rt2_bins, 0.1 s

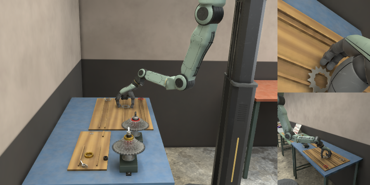R 555 -288 28, 1 2 -100, 100 -5 1, 71, tips 19 11 149, 31 101 150, 8 101 150, -13 48 80. Base. Camera 298 1452 678, 9 -95 -30, -99 -10 2

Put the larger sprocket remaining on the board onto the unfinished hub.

0 128 128 128 128 128 128 122 128 130 128 128 125 128 128 125 128 128 128 128 128 128 128
